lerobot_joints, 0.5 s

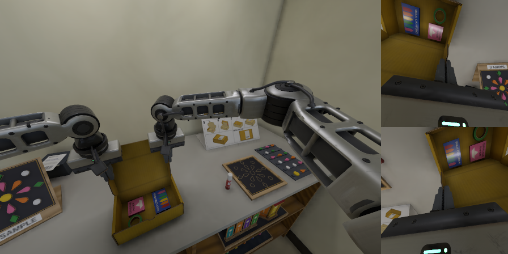R joints 103 23 -102 90 -86 79 -117, 497 -68 958, 16 1 -99, -5 100 0, 2. L joints 98 34 -95 99 88 -86 72, 479 123 957, 15 2 -99, -13 99 0, 2. Torso joints 382. Base. Camera 126 -30 1284, 84 -29 -47, -32 -95 0
{"right_j1.pos": 103.0, "right_j2.pos": 23.0, "right_j3.pos": -102.4, "right_j4.pos": 89.8, "right_j5.pos": -85.9, "right_j6.pos": 78.7, "right_j7.pos": -116.7, "right_grip.pos": 2, "left_j1.pos": 97.8, "left_j2.pos": 33.8, "left_j3.pos": -95.0, "left_j4.pos": 98.7, "left_j5.pos": 87.9, "left_j6.pos": -85.6, "left_j7.pos": 72.3, "left_grip.pos": 2, "t1.pos": 382.2, "forward.pos": 0.0, "left.pos": 0.0, "turn_left.pos": 0.0}

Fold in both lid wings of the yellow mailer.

{"right_j1.pos": 104.5, "right_j2.pos": 26.8, "right_j3.pos": -104.9, "right_j4.pos": 100.7, "right_j5.pos": -93.4, "right_j6.pos": 73.6, "right_j7.pos": -108.4, "right_grip.pos": 0, "left_j1.pos": 98.0, "left_j2.pos": 36.4, "left_j3.pos": -96.7, "left_j4.pos": 108.6, "left_j5.pos": 80.3, "left_j6.pos": -83.2, "left_j7.pos": 80.3, "left_grip.pos": 0, "t1.pos": 382.0, "forward.pos": -0.1, "left.pos": 0.0, "turn_left.pos": 0.0}
